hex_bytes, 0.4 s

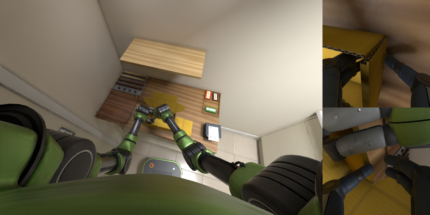R -99 881 448, -66 60 46, -56 -80 23, 17, tips 0 -13 142, 12 21 147, -12 22 147. L -114 947 388, 34 94 0, -91 32 27, 27, tips 0 23 146, 12 -20 146, -12 -21 147. Base. Head 8 61. Camera 982, 0 87 49, 100 0 0

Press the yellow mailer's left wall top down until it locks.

8008008008008008008878008008008008008008008008007E9817805800800800CAF800800800800800800800800800800800800800800
